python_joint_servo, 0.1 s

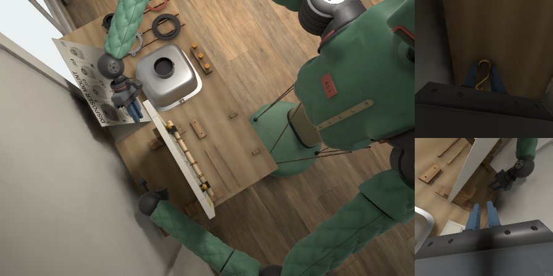R joints 84 67 -102 106 132 -47 48, 723 -293 254, 4 76 -65, 55 53 65, 17. L joints 65 23 -89 81 73 -71 141, 815 -10 23, -2 -14 -99, -99 13 1, 28. Torso joints 783. Base. Camera 586 43 1261, -6 -15 -99, -90 44 -1
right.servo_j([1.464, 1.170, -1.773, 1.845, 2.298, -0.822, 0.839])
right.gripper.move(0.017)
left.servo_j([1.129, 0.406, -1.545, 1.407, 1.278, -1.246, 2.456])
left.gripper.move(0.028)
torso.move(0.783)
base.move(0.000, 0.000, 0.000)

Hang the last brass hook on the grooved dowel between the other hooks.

left.servo_j([1.142, 0.417, -1.533, 1.432, 1.286, -1.269, 2.464])
left.gripper.move(0.000)
